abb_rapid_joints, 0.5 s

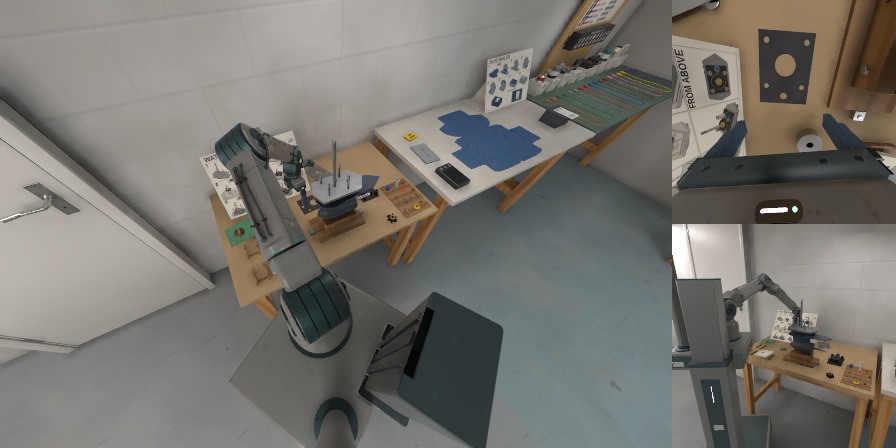R joints 27 67 -32 78 42 47 39, 481 -432 96, 0 1 -100, -93 36 1, 110. Torso joints 596. Base. Head -59 55. Camera -39 88 871, 29 -49 -82, -86 -51 0
MoveAbsJ [26.9,67.1,-31.9,78.4,42.3,47.3,38.7], vmax, fine, tool0;
g_MoveTo 110.0;
Set_torso [595.8];
Set_base [0.0,0.0,0.0];
Set_head [-59.1,54.9];

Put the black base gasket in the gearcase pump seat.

MoveAbsJ [28.5,74.5,-30.9,73.7,45.6,44.3,43.5], vmax, fine, tool0;
